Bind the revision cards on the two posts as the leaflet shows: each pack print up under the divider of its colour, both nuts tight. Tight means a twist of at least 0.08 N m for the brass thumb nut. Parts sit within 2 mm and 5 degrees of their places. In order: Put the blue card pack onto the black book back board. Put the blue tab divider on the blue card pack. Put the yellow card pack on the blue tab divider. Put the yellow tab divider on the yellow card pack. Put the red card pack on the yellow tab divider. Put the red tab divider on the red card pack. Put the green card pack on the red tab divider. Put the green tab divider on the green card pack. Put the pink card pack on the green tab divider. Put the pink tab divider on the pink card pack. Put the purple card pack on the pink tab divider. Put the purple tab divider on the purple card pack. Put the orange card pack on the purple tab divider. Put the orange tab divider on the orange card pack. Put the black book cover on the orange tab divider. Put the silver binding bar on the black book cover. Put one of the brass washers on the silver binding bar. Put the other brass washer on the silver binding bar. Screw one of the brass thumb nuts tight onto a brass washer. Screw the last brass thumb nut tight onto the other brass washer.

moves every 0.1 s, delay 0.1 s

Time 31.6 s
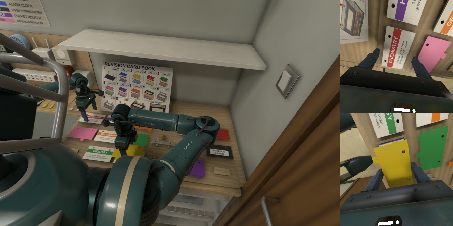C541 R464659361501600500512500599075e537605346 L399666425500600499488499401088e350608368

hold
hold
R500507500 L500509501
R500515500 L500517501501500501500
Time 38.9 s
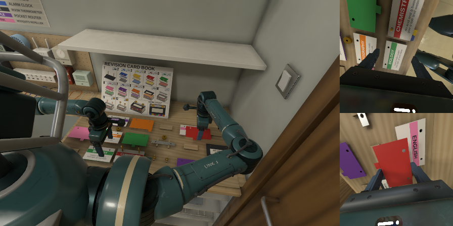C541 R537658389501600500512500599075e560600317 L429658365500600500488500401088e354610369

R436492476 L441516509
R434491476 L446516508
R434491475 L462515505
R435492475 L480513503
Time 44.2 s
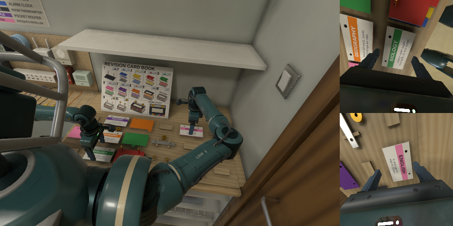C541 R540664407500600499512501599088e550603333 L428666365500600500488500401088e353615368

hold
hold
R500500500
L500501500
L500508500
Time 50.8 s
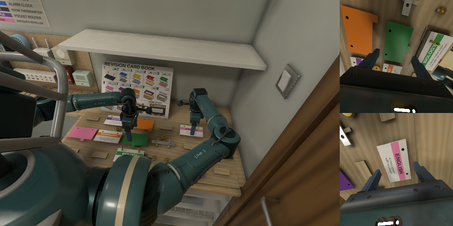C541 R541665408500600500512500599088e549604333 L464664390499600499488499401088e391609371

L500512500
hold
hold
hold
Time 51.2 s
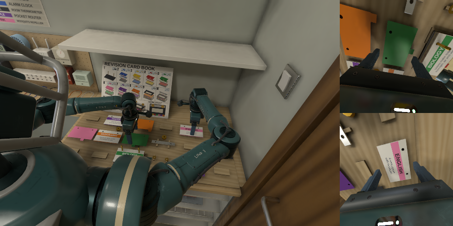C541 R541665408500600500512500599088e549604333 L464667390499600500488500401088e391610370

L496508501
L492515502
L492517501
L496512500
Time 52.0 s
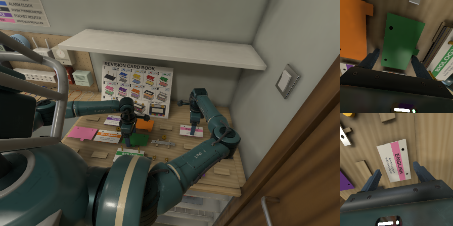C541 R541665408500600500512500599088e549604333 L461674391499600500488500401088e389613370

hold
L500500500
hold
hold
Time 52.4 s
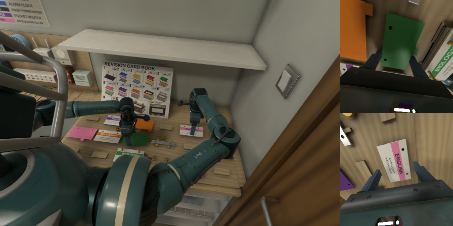C541 R541665408500600500512500599088e549604333 L461674390499600500488500401076e389613370

hold
L500498500500500500494
L500488500e500497501
L500475500e499492502
L500462498
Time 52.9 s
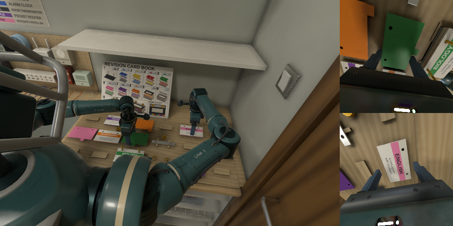C541 R541665408500600500512500599088e549604333 L461669391500600500488500401075e389612371

L499456493
L496465480
L493479465
L490492454
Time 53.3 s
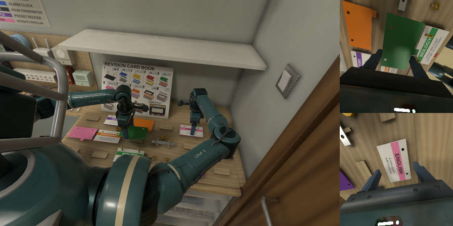C541 R541665408500600500512500599088e549604333 L460655383500600500488500401075e385606372

L489498448
L489503447
L490505452
L493509466
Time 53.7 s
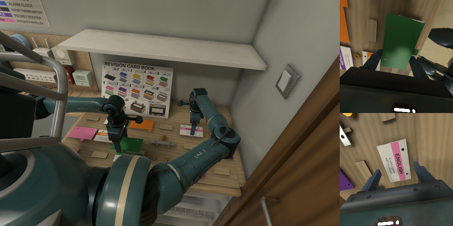C541 R541665408500600500512500599088e549604334 L456654361500600500488500401075e382608372

L497512482
L499509493
hold
hold
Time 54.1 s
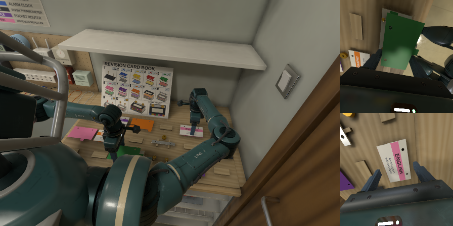C541 R541665408500600500512500599088e549604334 L455657357500600500488500401075e382610372

hold
L504501505
L507501510
L508501510
L507501508
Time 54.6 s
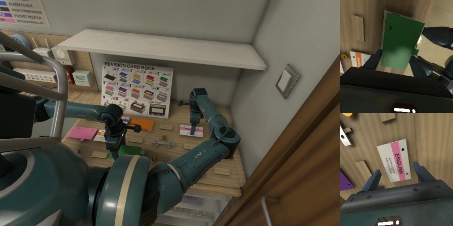C541 R541665408500600500512500599088e549604333 L457658359499600499488499401075e383610372

L504502505
L502503502
L500506500500499499500
L500508500
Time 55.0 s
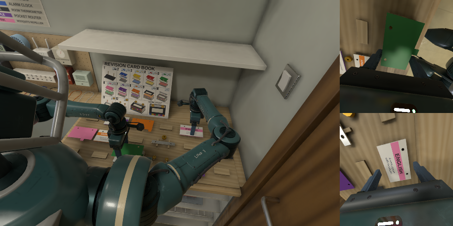C541 R541665408500600500512500599088e549604333 L458659361500600500489500401075e384611371

hold
hold
L500500500
hold
R500501500 L500502500
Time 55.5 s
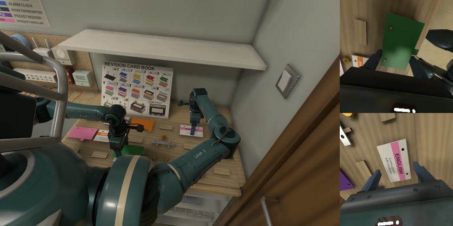C541 R541665408500600500512500599088e549604333 L458661361500600500489500401075e383611371

R500508500 L500509500
R499516501 L500517500
R499517501 L500518500
R500512500500500500482 L500514500500500500510
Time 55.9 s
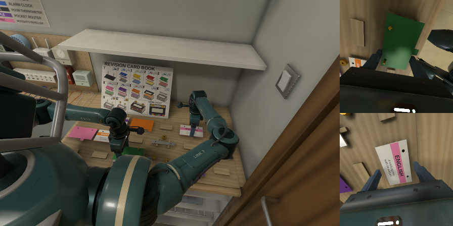C541 R541670408500600500512500599088e549606334 L458666361500600499489500401075e383614371

R500506499 L500507500500500500509
R500503500
hold
R500499500 L500498500500500500504
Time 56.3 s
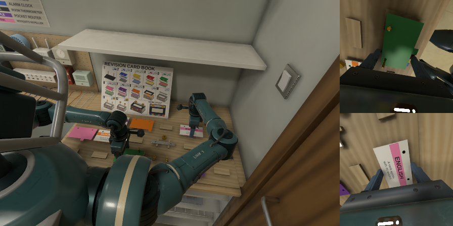C541 R541672408500600500512500599075e549606334 L458668361500600500489500401084e383615371

R498489499500500500493 L500489500
R494478496 L498478501
R480473487500500500504 L490470506
R465475478 L479469513
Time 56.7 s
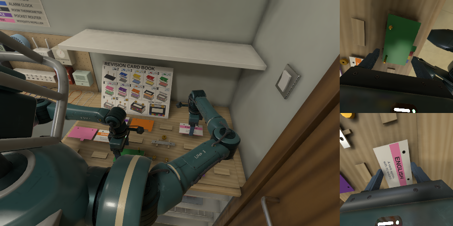C541 R537665405500600500512500599075e551604332 L457660362500600500489500401088e382611372

R453480471 L465481521500501500500
R446483466e508492488 L453494529e452499500
R444485464e505492493 L447503533
R444485464 L446508533
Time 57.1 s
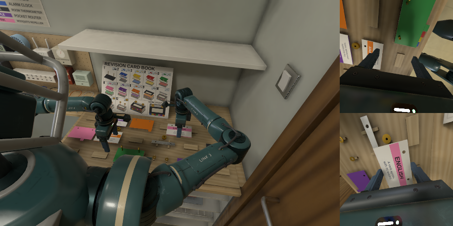C541 R513656390501600501512499599075e555600327 L435656374500600500488500401088e363609371

R444488464 L446510533
R443491464 L446511533
R442494464 L446511533
R442498464 L447511533501500501500
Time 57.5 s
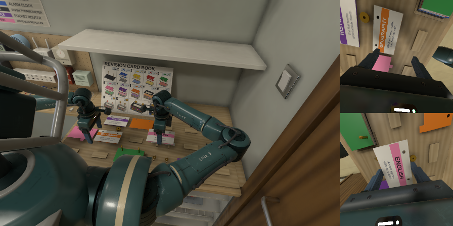C541 R490653374500600501512499599075e552600330 L412661388500600499488499401088e343609365

R446501466 L451511531
R453503470 L457512527
R467507479 L471512518
R482510489e491501510 L485512509
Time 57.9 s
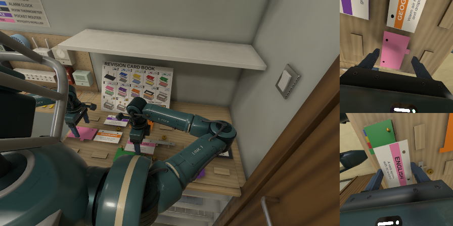C541 R473655363500600500512500599075e545602339 L397666397500600500488500401088e332610359

R493507496e496501504 L495508503
Re499500501
L500499500500500500500
L500499500
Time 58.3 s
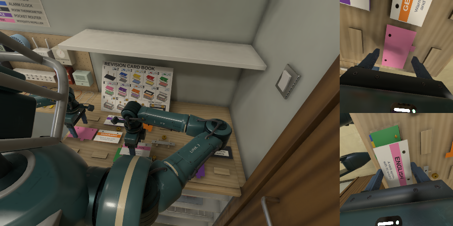C541 R472656362500600500512500599075e544602340 L396667397500600500488500401088e331611358

R500500500
R499500499
R490501498
R481501497
R479501497
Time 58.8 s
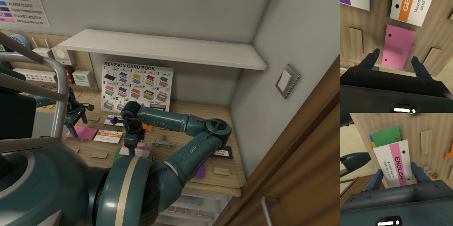C541 R470656361500600500512500599075e541602343 L396667397499600500488500401088e331611358

R483501497
R490502498
R497503500
R500505500
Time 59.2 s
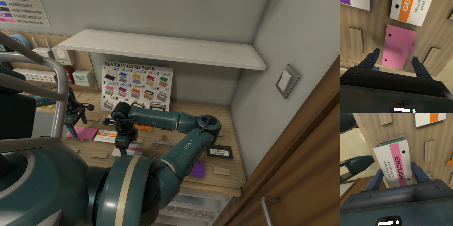C541 R464657360500600500512500599075e537603346 L396667397500600500488500401088e331611358

R500507500
R500505500
R500502500
hold
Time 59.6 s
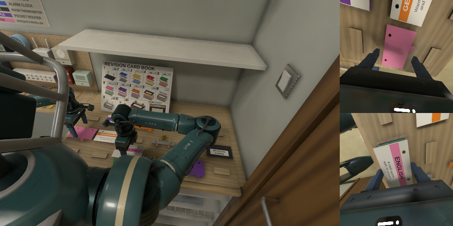C541 R464659360500600500512500599075e537604345 L396667397500600500488500401088e331611358

hold
R500510500 L500508501
R500519500500500499500 L500516501
R500519500 L499517501
R500514500500500500510 L499513500500500500483
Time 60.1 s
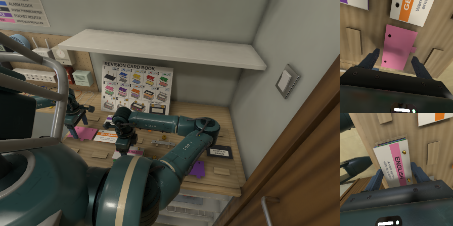C541 R464664360501600500512500599075e537607345 L396671398500600500488500401088e332613358

R500507500500500500509 L500507499
hold
hold
hold
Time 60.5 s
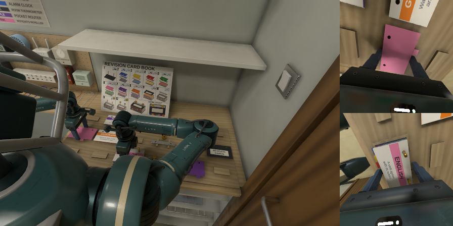C541 R464667360501600500512500599084e537608345 L396674398499600500488500401076e332613358

hold
R500498500500500500504 L500498500500500500494
R501490500 L501488500
R503479499 L505476497
R512471498 L519471488
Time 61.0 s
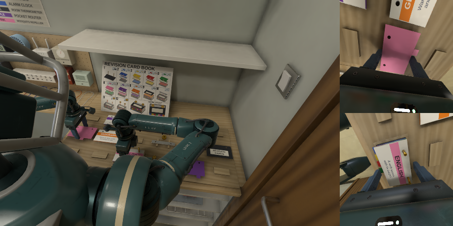C541 R465661360501600500512500599088e537606345 L397667397500600500488500401075e332611358

R525471496 L536473479
R541481495500500501500 L549477471
R554494493 L555480467
R561503491 L557482466
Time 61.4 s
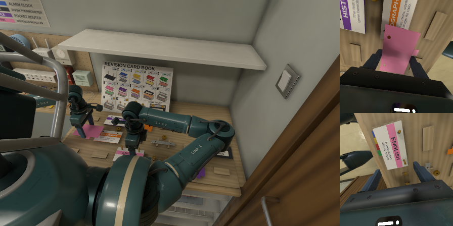C541 R480654359500600500512500599088e551601332 L415659387499600500488500401075e343609365

R562507491e535494440 L558484465
R562510491 L558490465
R561511492 L558495465
R561512492 L555500467
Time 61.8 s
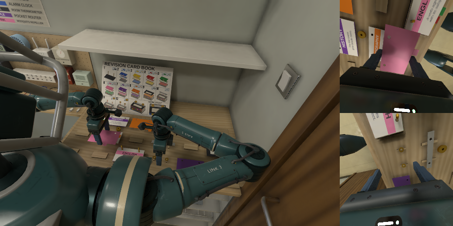C541 R506658355500600500512500599088e564600307 L440654372499600500488500401075e366608372

R560512492 L548503472
R556512492 L532508481
R548512493 L516511490
R532512495 L506509497
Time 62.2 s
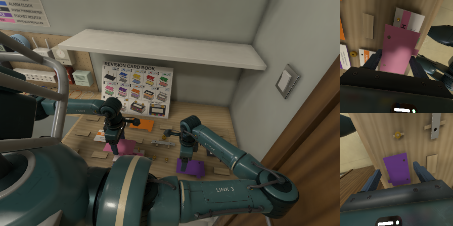C541 R530663353500600500512500599088e567598288 L455657364499600500488500401075e381610372

R516511498
R506507499
R502503500
hold
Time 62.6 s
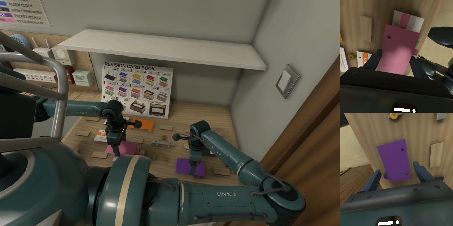C541 R534666352500600500512500599088e567598286 L455658364500600500488500401075e381610372

hold
L508501496
L516501492
L519501491
L516501493
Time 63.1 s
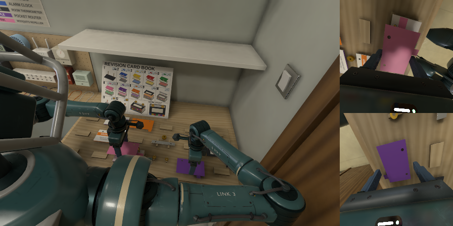C541 R534666352500600500512500599088e567598286 L460658362500600500488500401075e386610371

L508502496499499499500
L503503498
L500506500
L500508500
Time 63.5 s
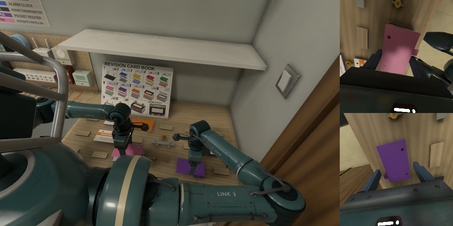C541 R534666352500600500512500599088e567598286 L463659360500600499489499401075e388611371

L500506500
hold
hold
hold
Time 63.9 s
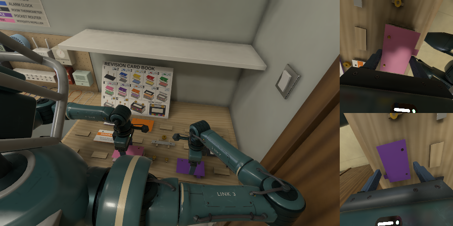C541 R534666352500600500512500599088e567598286 L463661360500600499489499401075e388612371

L500507500
L500514500
L500514500
L500510500500500500510
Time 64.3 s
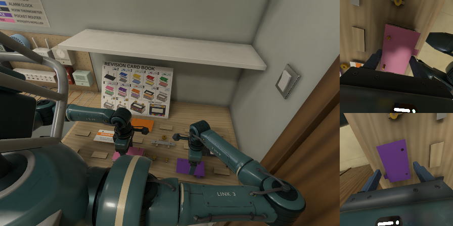C541 R534666352500600500512500599088e567598286 L463665360500600499489499401076e388614370

L500506500501500500509
hold
hold
L500497500500500500504
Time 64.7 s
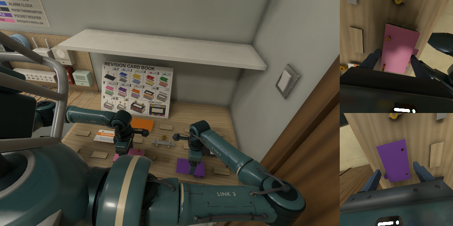C541 R534666352500600500512500599088e567598286 L463667360500600500489500401084e388615370

L499487501
L498477504
L493473517
L486475532
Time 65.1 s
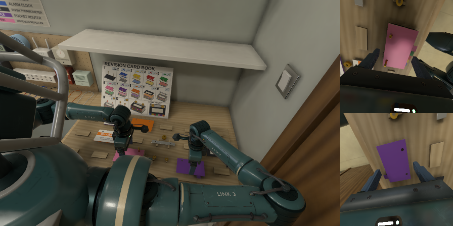C541 R534666352500600500512500599088e567598286 L462659363500600500489500401088e387610371

L480485548
L476495559500501500500
L473503563
L473508563
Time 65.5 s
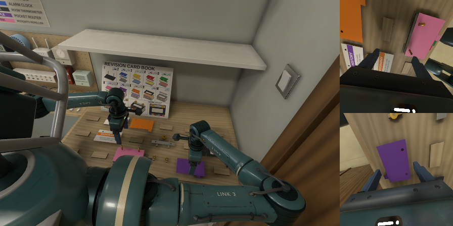C541 R534666352500600500512500599088e567598286 L450656389500600499488499401088e377607373

L474512563
L474514562
L476515558501500501500
L479515551
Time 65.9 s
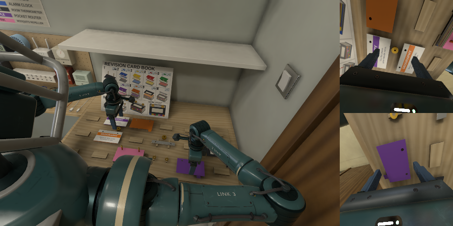C541 R534666352500600500512500599088e567598286 L440661412500600499488499401088e376606373

L486515536
L492514520
L497509507
hold
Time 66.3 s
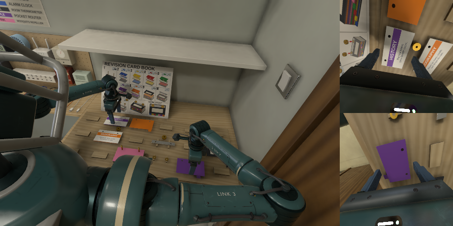C541 R534666352500600500512500599088e567598286 L435666422499600499488499401088e379608372

hold
L501500500
hold
L501501500
L501509500
L500516500
